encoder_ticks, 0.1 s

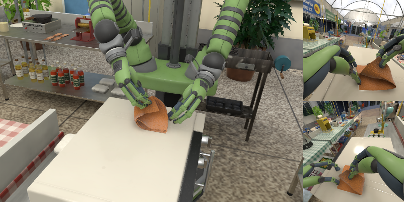R joints -7 39 13 85 1 23 19, 725 42 340, -14 62 -77, 99 9 -10, 2, tips 15 33 146, 23 50 143, 7 51 143. L joints -20 28 -19 119 -12 -29 40, 712 126 292, 43 -55 -71, -90 -35 -27, 39, tips 16 -15 147, 23 -68 144, 6 -68 144. Torso joints 502. Camera 1397 217 722, -85 -20 -48, -26 97 5
1967,2493,2197,3018,2057,2308,2263,2,15,33,146,23,50,143,7,51,143,1816,2365,1827,3403,1917,1715,2504,39,16,-15,147,23,-68,144,6,-68,144,502

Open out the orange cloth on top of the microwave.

1967,2493,2197,3017,2057,2309,2263,0,16,44,145,21,44,140,6,47,142,1809,2360,1825,3400,1923,1724,2499,41,15,-13,146,23,-68,144,6,-68,144,501
